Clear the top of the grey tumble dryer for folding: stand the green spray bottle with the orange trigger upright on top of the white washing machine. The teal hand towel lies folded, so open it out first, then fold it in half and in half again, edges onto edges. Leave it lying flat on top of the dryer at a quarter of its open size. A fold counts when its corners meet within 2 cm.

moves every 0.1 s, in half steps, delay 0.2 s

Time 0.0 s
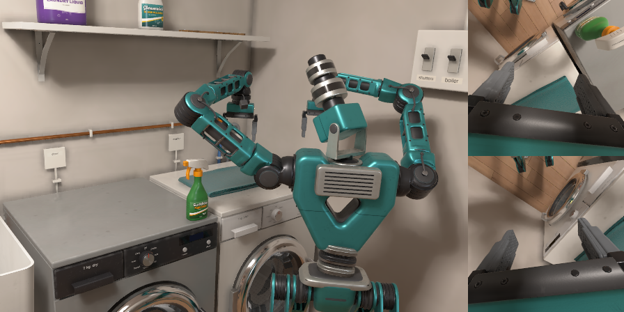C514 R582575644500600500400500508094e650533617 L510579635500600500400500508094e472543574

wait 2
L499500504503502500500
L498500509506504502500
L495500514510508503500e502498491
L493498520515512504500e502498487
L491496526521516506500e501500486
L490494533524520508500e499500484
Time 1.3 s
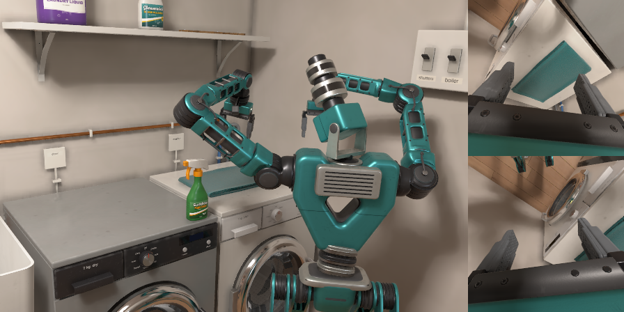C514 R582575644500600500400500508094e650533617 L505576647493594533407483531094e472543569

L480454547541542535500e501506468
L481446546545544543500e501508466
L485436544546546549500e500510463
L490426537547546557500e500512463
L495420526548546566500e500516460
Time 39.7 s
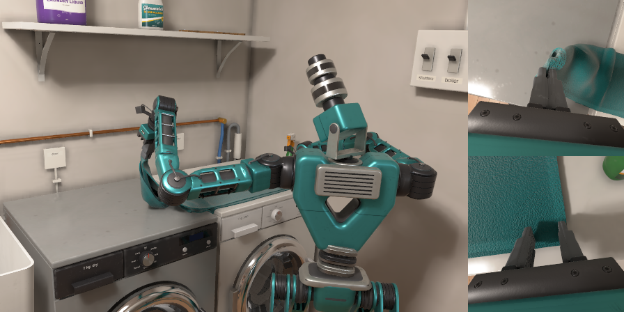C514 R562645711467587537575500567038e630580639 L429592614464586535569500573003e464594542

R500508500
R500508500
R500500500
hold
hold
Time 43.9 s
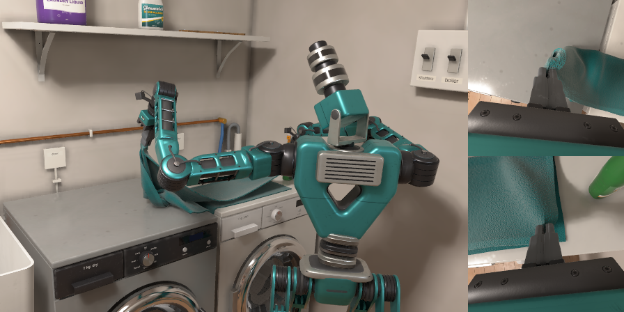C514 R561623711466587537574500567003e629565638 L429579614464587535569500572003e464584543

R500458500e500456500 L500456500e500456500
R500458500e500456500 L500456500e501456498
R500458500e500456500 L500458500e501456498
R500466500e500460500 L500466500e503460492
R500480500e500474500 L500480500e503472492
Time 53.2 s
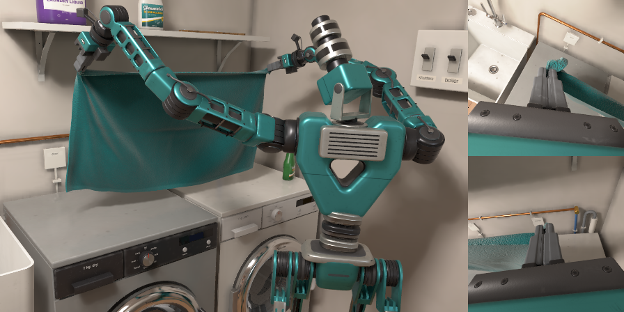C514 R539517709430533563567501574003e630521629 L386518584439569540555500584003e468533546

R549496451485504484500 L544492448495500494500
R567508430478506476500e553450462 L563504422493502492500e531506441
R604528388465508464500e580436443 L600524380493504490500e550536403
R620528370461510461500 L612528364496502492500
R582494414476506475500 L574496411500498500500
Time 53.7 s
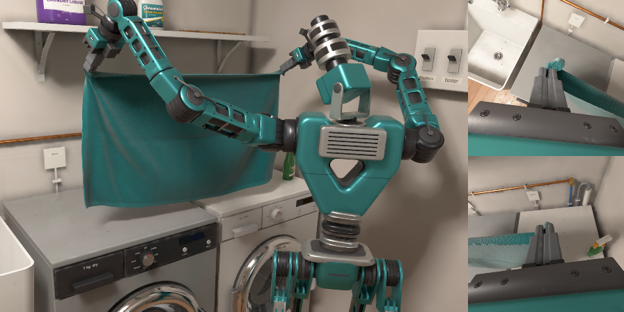C514 R553518693440556557569500572003e643509621 L400518567445575538557501582004e473534536

R512474497498502496500 L508472493502496504500
R427488598523496522500 L421484596
R376516657540494540500 L369514652500498503500
R377546655542494541500 L372546649502496507500
R400560625539494539500 L397558618506494509500
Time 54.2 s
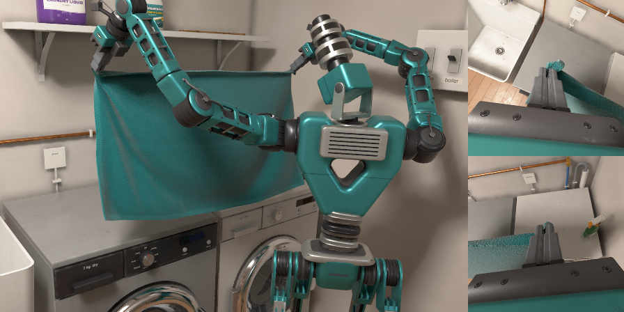C514 R556516689441558556569501572003e649504617 L403516564446575538557500582004e477535529

R415556604537494538500 L411556599507494510500
R439520579527496528500 L435518574508494513500
R470468547514500515500 L463464543508492516500
R496442519507500508500 L487438510509492514500
R502510507503500502500 L497504498504496505500
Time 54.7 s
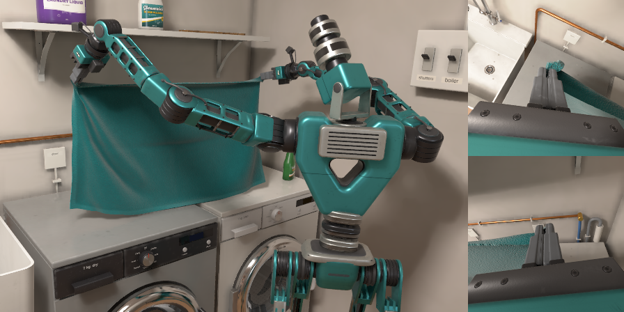C514 R531526718425520563565500576003e626530632 L378526593439568540554500584004e465536549

R496600512500502497500 L492592501495502494500e481568486
R492642517496502495500 L487638510491506486500
R496664512493502492500 L492660507487506480500
R502692507490504487500 L498688499482508474500
R505714504486504482500 L501708496478512469500
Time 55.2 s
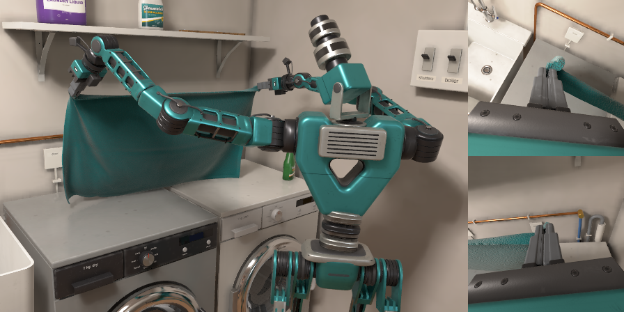C514 R529542721426520564565500576003e623537634 L376542595441571539556500583004e463544549

R512702487481504478500 L513698482476514469500
R529682467478506476500e496502499 L529678464477512470500e505546484
R554658448473508470500e480458483 L550654440477512470500e512544474
R578638419459510457500e504436485 L575630413473514470500
R604622398449512447500e551458505 L593618392471516468500
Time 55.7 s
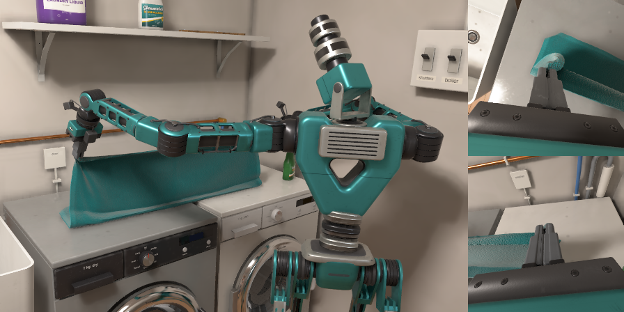C514 R533592716433543561568501574003e622546636 L380593591466590528564500576004e463560546

R612626379445512447500e579508524 L605620379473514470500
R610630382448510449500e574550531 L605626379475512474500
R597624393455510457500e549550521 L599624387482510481500
R583604409465508467500e532544514 L588606401488506489500
R562572437477504478500e526534509 L566572432493504492500e545490453
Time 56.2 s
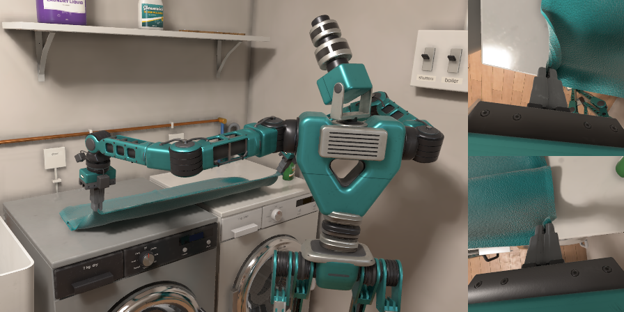C514 R558626688467587536574501567003e633542638 L404626561492599507573501568004e473569528

R544546458485502486500e518522506 L546544455e515430474
R529530472490500490500e509508502 L531526468498502496500e504424488
R516516485e504504501 L516512482e501464496
hold
L504504501
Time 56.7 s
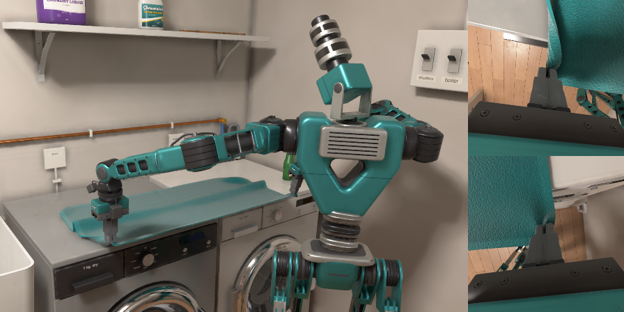C514 R569640674481596521576501565003e639550640 L417640546497600503575500566004e483562517

hold
hold
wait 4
R523508480496502495500 L522506481498498499500
R541512458492502491500 L540510460497496498500e503418502
R550512450488500489500 L547510450497494498500e499404512
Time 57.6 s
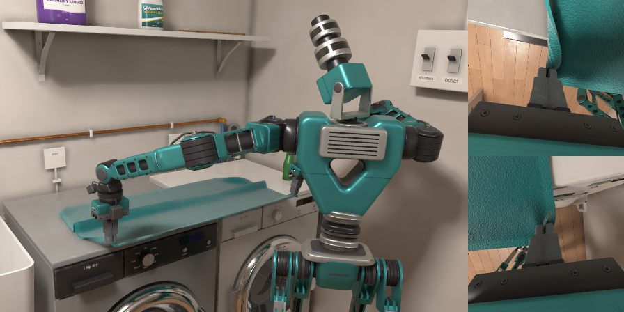C514 R570640674481596521576501565003e639550640 L417640546497600503575500566004e483561517

R547512453488500489500 L543510452498494496500e499428514
R532508471 L530508470498496496500e501462508
hold
hold
hold
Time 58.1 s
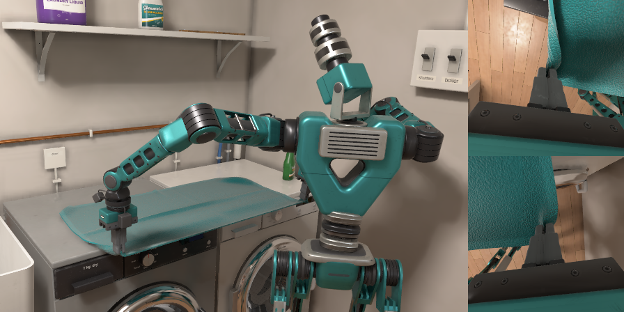C514 R578642664487598514576501565003e644547640 L426642535499600500572501569004e483543519

hold
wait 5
R482478531508500503500 L478480533505500504500e483480522
R457454561513500510500 L452456564510500507500e469462544
R446444572516500512500 L444448578510498510500e472464544
R446444572516500512500 L443448577512498511500
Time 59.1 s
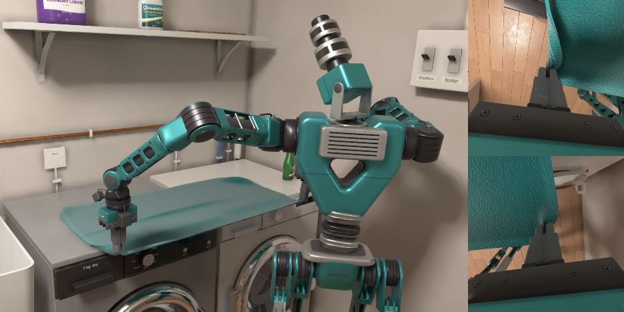C514 R577640666486598516576501565003e643547640 L424640537498600501572501569004e482541521

R446442572518498513500 L444446575513498510500
R446444572518498513500 L445446574511498508500
R450438570518500513500 L447442571510498510500
R454430565518500513500 L451434566512498511500
R464418555518498513500 L461422556515494516500
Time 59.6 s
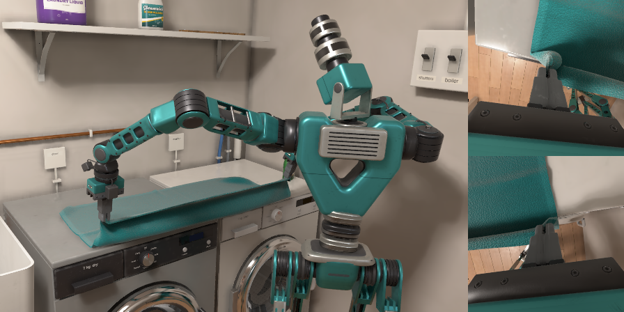C514 R561625685474592529575501566003e637546640 L408625558489599511571500570004e476536531

R473410547518498513500 L470412547518490519500
R479402542516498515500 L476404539520490520500
R481398536516498515500 L479402534520490520500
R483396532518498513500 L482402531517490520500
R487398530518498513500 L482402527517490520500e525478486
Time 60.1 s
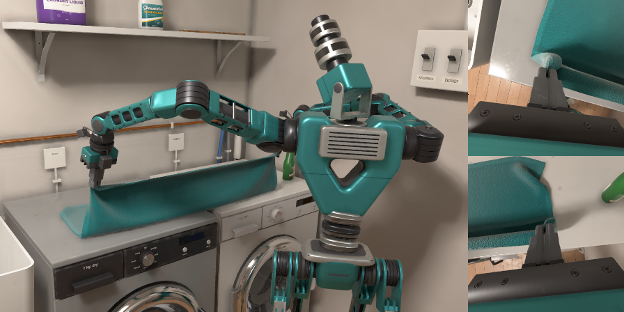C514 R550602699461582541574501568003e633543638 L397603572473594523567501574003e477530533

R497416518513498510500 L494418515515492514500e524494478
R506434505508498506500 L505436504511496508500e516538455
R508440499505500504500 L508442496508496509500e506580442
R516432489505500504500 L512436484507494510500e501606446
R525418476 L522420471507492510500e500606460
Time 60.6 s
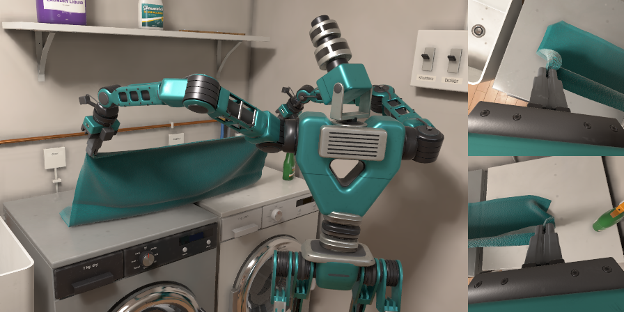C514 R547577704452572549572500570003e635535636 L394580578459585533563500578003e483528527

R536408469503500502500 L529410462509492512500e502586474
R536404465503500502500 L532408457509492512500e505558484
R539408461503500502500 L536414455507492510500e506540489
R542414457e545450466 L539418451507494508500e501530496
R547418453 L543422449505496506500e492526504
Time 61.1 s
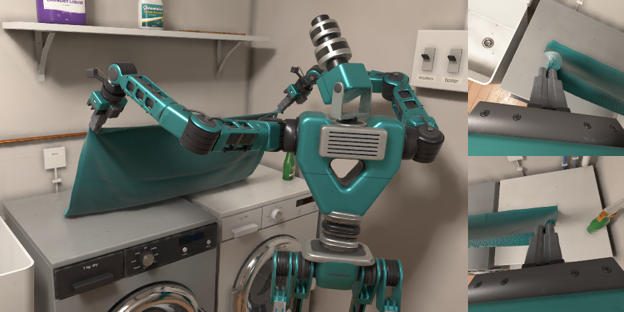C514 R553554698449569552571501570003e644523632 L400558571448577537559500581003e483551517

R550422450 L544426448502496507500e490518507
R540432460 L534434458504496505500e486506512
R524442478 L519442474e481490518
R510448493501500498500 L508450489e484476518
R506452502503500500500 L502454494e489464514
